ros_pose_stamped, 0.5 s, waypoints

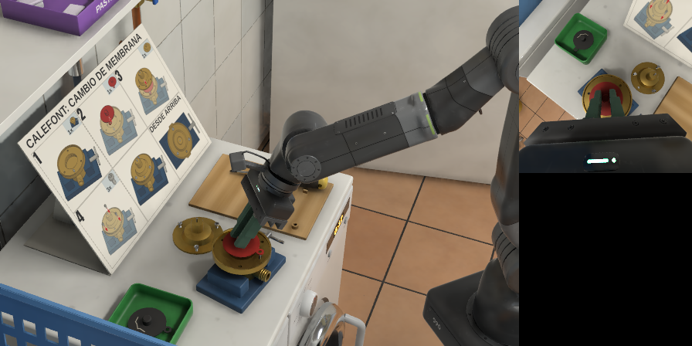R 526 -219 107, 50 -5 -87, -11 -99 0, 14. Camera 923 725 1152, -31 -68 -66, -91 40 1
pose: {position: {x: 0.5259, y: -0.2189, z: 0.1067}, orientation: {x: 0.965, y: -0.051, z: 0.258, w: 0.014}}
gripper: {position: 0.0145}

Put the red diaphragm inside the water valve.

pose: {position: {x: 0.5250, y: -0.2204, z: 0.0900}, orientation: {x: 0.965, y: -0.051, z: 0.258, w: 0.014}}
gripper: {position: 0.0000}
